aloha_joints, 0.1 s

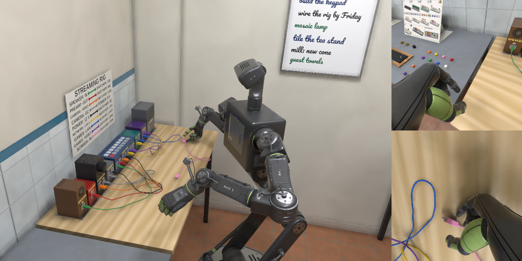R joints -29 24 80 90 59 -90 96, 136 -658 841, 89 15 -43, -38 -30 -87, 25, tips 15 22 124, 14 82 125, 6 43 74, -10 40 65, -21 39 59. L joints 59 70 -67 126 45 -57 92, 473 215 981, 16 -46 -87, -95 -31 -1, 10, tips 15 -29 124, 15 -65 126, 6 -43 74, -10 -40 66, -21 -39 59. Torso joints 442. Base. Camera 723 1289 1826, -29 -86 -42, -95 30 4
[1.037, 1.226, -1.174, 2.205, 0.788, -0.990, 1.600, 0.11, 0.015, -0.029, 0.124, 0.015, -0.065, 0.126, 0.006, -0.043, 0.074, -0.010, -0.040, 0.066, -0.021, -0.039, 0.059, -0.508, 0.425, 1.397, 1.563, 1.037, -1.576, 1.678, 0.26, 0.015, 0.022, 0.124, 0.014, 0.082, 0.125, 0.006, 0.043, 0.074, -0.010, 0.040, 0.065, -0.021, 0.039, 0.059, 0.442, 0.000, 0.000, 0.000]

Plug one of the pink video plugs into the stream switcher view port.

[1.037, 1.226, -1.174, 2.205, 0.788, -0.990, 1.600, 0.10, 0.014, -0.029, 0.124, 0.015, -0.065, 0.126, 0.006, -0.043, 0.073, -0.010, -0.040, 0.065, -0.021, -0.039, 0.059, -0.529, 0.409, 1.367, 1.677, 0.949, -1.569, 1.751, 0.25, 0.015, 0.022, 0.124, 0.014, 0.078, 0.126, 0.006, 0.043, 0.074, -0.010, 0.040, 0.066, -0.021, 0.039, 0.059, 0.442, 0.000, 0.000, 0.000]
